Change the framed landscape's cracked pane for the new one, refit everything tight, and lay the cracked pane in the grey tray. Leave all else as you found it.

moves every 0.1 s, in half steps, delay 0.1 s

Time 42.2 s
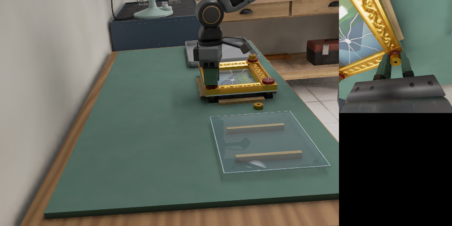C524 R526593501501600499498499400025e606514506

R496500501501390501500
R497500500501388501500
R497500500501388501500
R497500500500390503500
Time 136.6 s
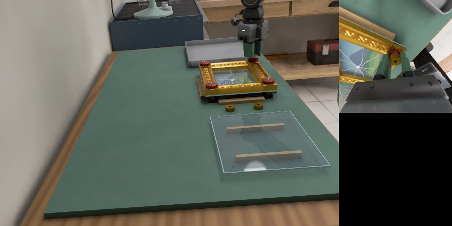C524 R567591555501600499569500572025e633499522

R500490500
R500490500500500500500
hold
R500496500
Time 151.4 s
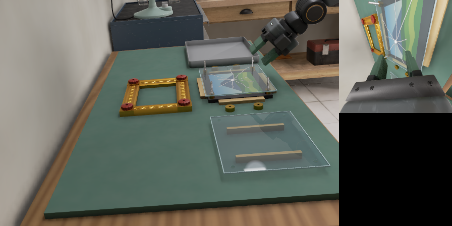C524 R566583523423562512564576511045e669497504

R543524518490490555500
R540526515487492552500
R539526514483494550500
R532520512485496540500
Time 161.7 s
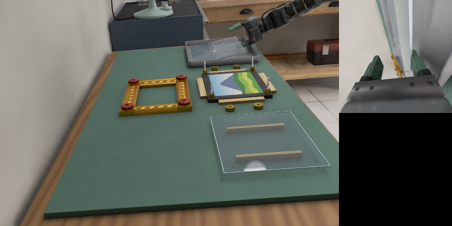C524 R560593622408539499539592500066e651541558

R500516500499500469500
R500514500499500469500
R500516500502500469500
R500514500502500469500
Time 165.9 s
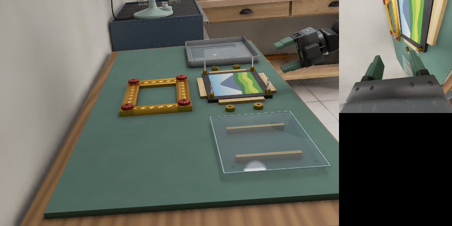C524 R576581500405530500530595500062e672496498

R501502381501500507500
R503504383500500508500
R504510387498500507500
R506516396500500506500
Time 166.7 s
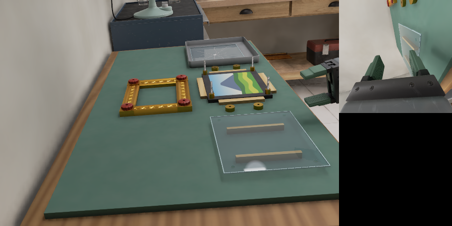C524 R578587451402521500521598500062e661504474

R509524414500500506500
R507518435
R502512458500498503500
R501506480
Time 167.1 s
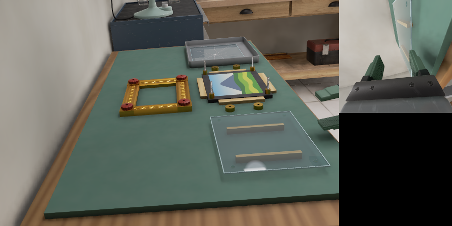C524 R580592435402518500518598500062e659509464

hold
hold
hold
hold
hold
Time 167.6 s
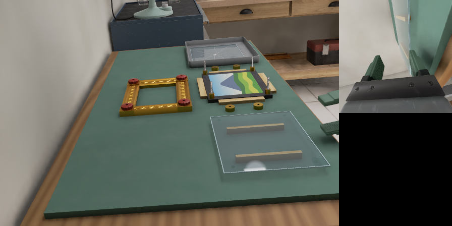C524 R580592433401517500517599501062e659510464

hold
R494506500
R487512501
R480520502
R476522500
R475516499
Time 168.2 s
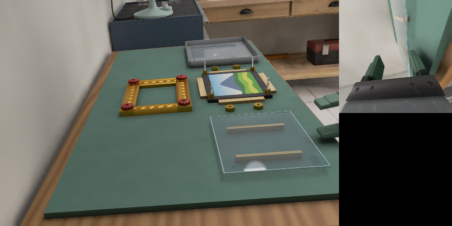C524 R577596433401517500517599500062e655513462

R476508500
R476502503
R476500500
R477500499
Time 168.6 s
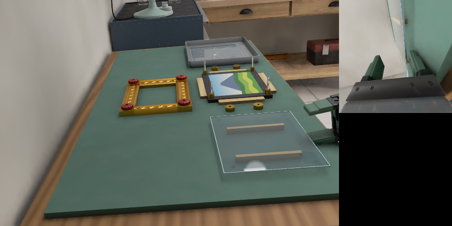C524 R571597433401517500517599500062e652515462

R477500502
R480500502
R487500501
hold
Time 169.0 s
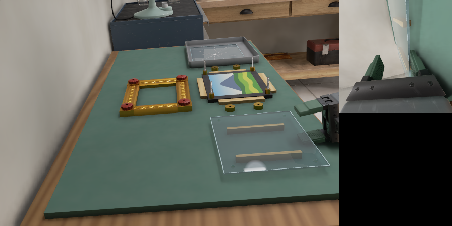C524 R567597433401517500517599500062e650516462

hold
R500500500499500499460
R500500500499500499460
R500500500500500500460
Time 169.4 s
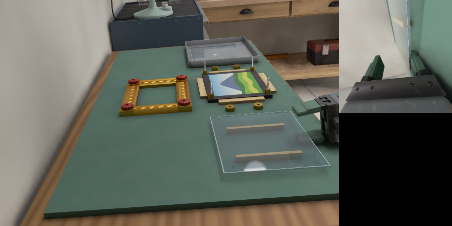C524 R566597433402518500518598500062e650516463

hold
R500500500500500500460
R500498500500500500460
R500498500500500500460
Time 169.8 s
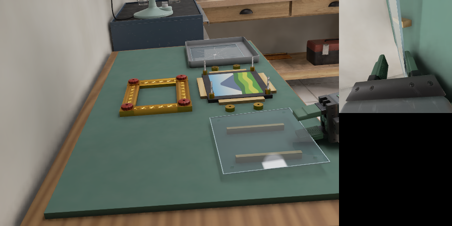C524 R566597433402518500518598500028e650516462

R500500500500500500467
hold
hold
hold
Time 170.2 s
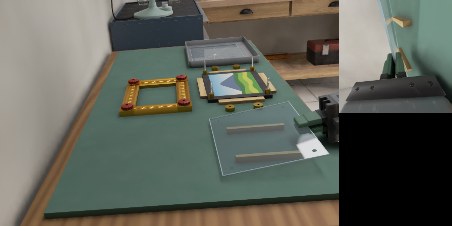C524 R566597433402518500518598500003e650516462

hold
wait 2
R500492500500500503500
R500482500500500508500
R500468500501500516500
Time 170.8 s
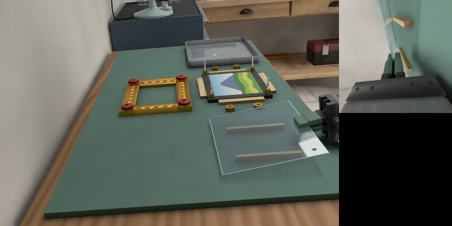C524 R566596433401515500515599500002e650516463

R500458503500500518500
R500458518500500518500
R500466543501500516500
R500480572499500511500
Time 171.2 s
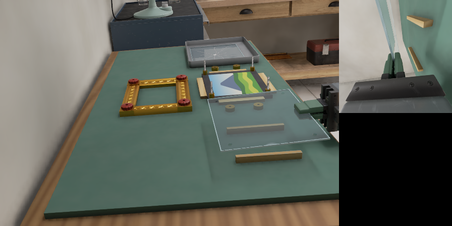C524 R566588438400503499503600501002e651513466

R502490595
R502496608
R501498612
R500500615
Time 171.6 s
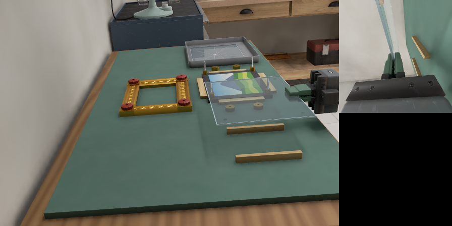C524 R567586460400501499501600500002e650509477

R502500616
R503500615
R503498612500502503500
R502498613
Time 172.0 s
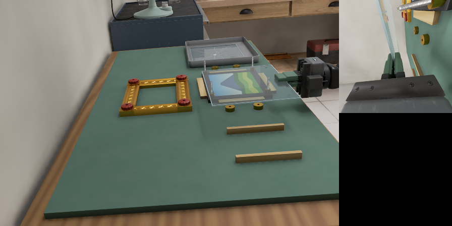C524 R567586486400501499501600500002e649507491

R502500613
R502498613
R502498611
R503500602
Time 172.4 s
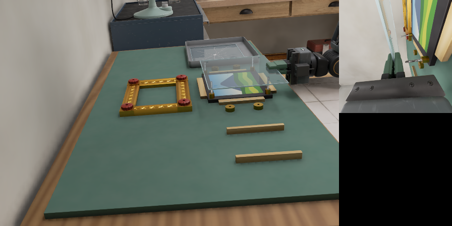C524 R567586513400501499501600499002e649507506

R502504592500502503500
R500508569
R500508548
R501508528
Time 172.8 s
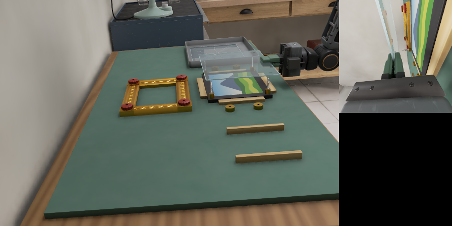C524 R567588526400500500500600499002e648509515

R501504516
R500502506
hold
hold
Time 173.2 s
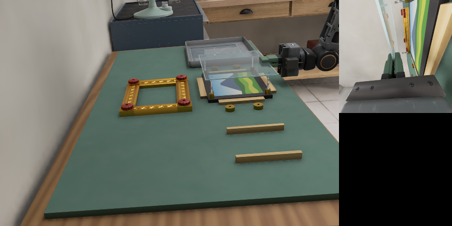C524 R567589528400500500500600499002e648510517

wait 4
R499502501
R497504500
R497506500
R499504499
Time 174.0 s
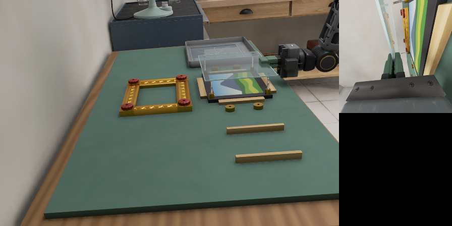C524 R567590528400500500500600499002e647511517

R499502499
hold
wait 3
R500502500
R500504500
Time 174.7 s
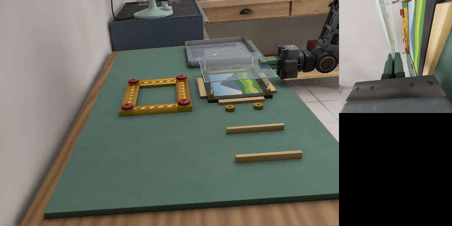C524 R567590528400500500500600499002e646511517

R500508500
R500510500
R500512500
R500510500500500500500
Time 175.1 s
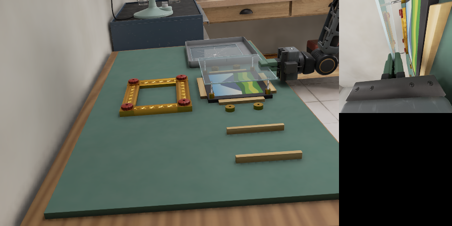C524 R567593528400500500500600499002e644513518

R501512501500500494500
R501514501501500489500
R500512500501500489500
R500508500500500492500
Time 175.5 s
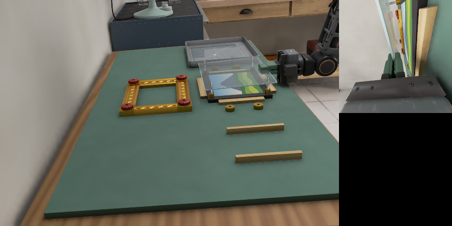C524 R567596528400508500508600500002e645512517

R500502500500500494500
hold
hold
hold
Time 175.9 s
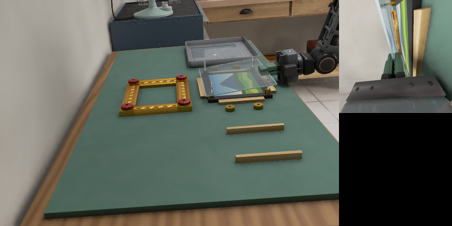C524 R567597528401511500511599500002e646512517

R500500500500500500540
R500500500500500500540
R500500500500500500540
R500500500501500501539
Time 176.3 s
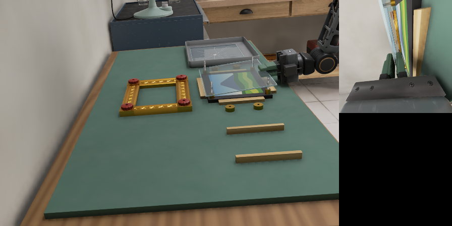C524 R567597528401511500511599500021e646512517

hold
hold
hold
hold
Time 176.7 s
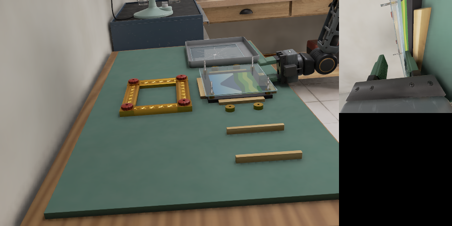C524 R567597528401510500510599500047e645512517

hold
hold
R507500499
R516500499
R527500500499500499500
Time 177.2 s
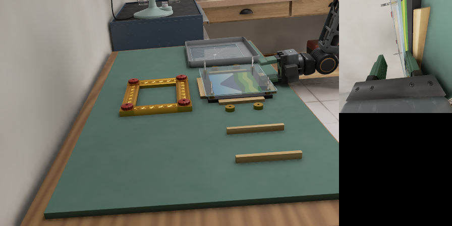C524 R569597528401510500510599500047e646511517

R534498502
R531494502499506490500
R523488501501510480500
R511478501506510468500
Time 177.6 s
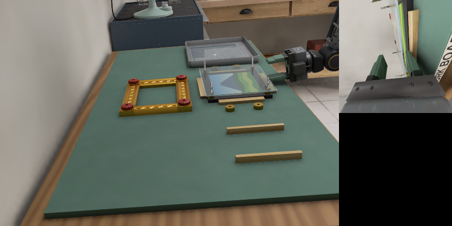C524 R575595529402518504518598499047e652506515

R499474501510510457500
R490472498510510451500
R483474493509508447500
R477476489505506445500
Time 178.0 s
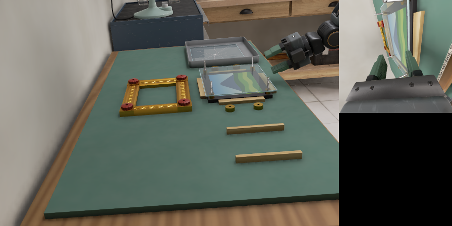C524 R572588528417555513556583504047e667498506

R468478483502506448500
R463478479499506448500
R459482475496504447519
R449492470493502450500
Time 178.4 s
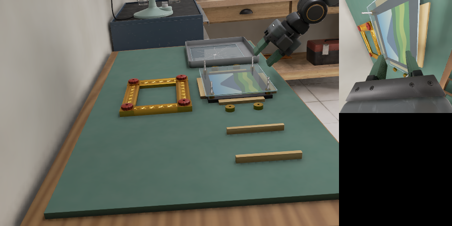C524 R565584523441579515580559501047e665498503

R438500464491502451500
R430506461489500451500
R429508459487498453500
R434508462490498458500
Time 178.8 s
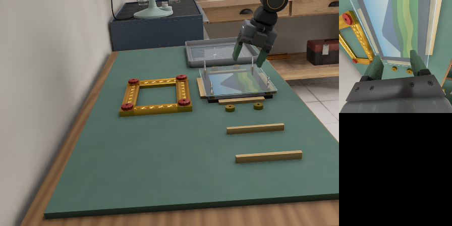C524 R548585513479597507598522498066e644510503

R444504467491496465500
R452502473490496471500
R463502479491498478500
R474502486494498484500
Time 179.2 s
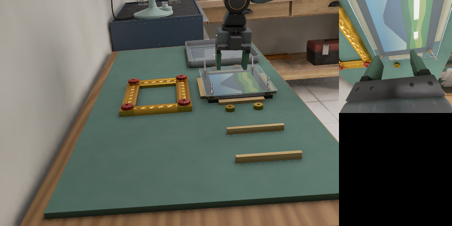C524 R540586508498600501600502500066e626530503

hold
R497498500
hold
hold
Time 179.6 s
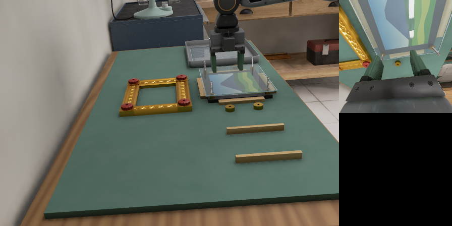C524 R538586507501600500600499500066e623536503

B503500500
B513500500
B527500500
B541500500
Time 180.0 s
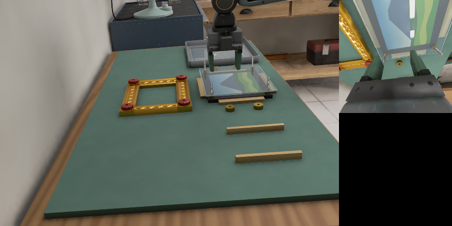C524 R533586509500600500600500500066e617535504

B550500499
B552500499
B549500500
B541500500
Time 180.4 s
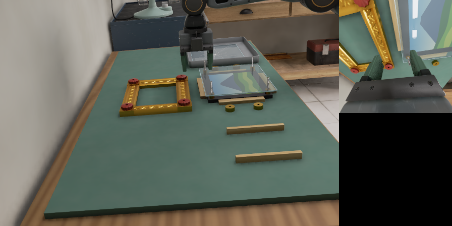C524 R512586516501600500600499500066e596536511

B527500500
B511500500
R503496497500500500500
R501498499
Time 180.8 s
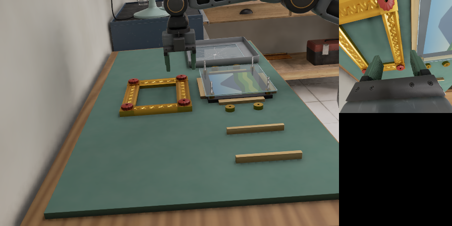C524 R505586518501600500600499500066e589536513

hold
hold
hold
R500510500
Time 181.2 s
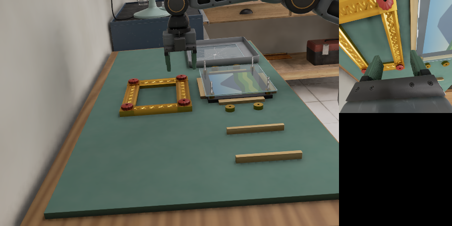C524 R505586518501600500600499500066e589536513

R500524500
R499540499
R499550499
R500546500
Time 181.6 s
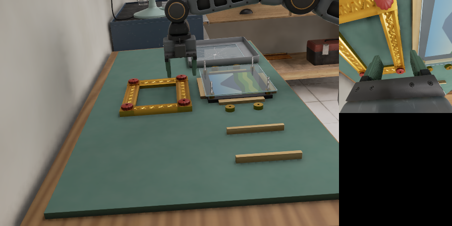C524 R505594518501600500600499500066e589537513

R500530500
R500514500
hold
hold
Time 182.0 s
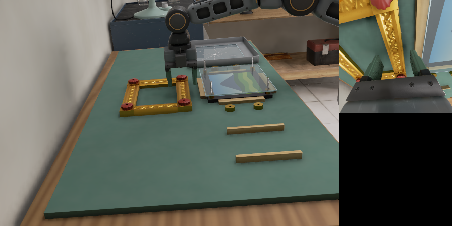C524 R505598518501600500600499500066e589538513

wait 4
R500508500
R500516500500500500488
R500524500
R500526500
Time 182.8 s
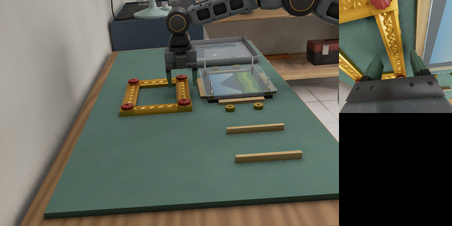C524 R505601517501600500600499500066e588538513

R500526500
R500522500
R500516500
R500510500
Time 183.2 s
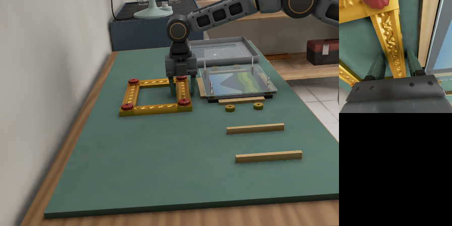C524 R505606517501600500600499500054e588539513

hold
hold
R500498500500500500460
R500500500500500500460
R500500500500500500460
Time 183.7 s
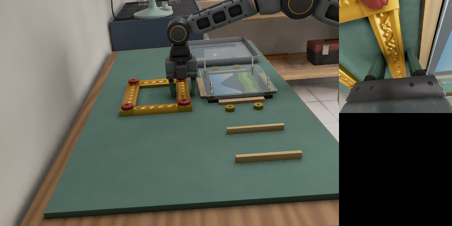C524 R505607517501600500600499500054e588540513

R500500500500500500460
R500500500500500500460
R500500500500500500490
R500500500500500500490
R500500500500500500490
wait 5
R500484500
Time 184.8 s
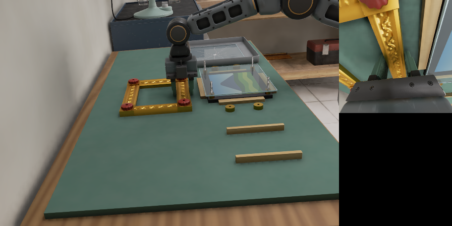C524 R505607517501600500600499500041e588540513

R500468500
R500440500
R503422500
R517424504
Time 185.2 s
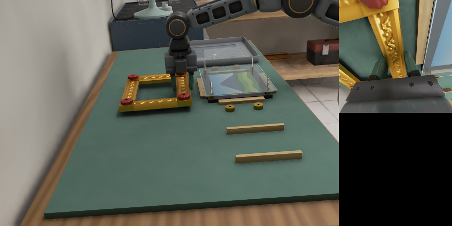C524 R505598517502600500600498500041e589537513

R536440508
R560464511
R580484512
R593494514
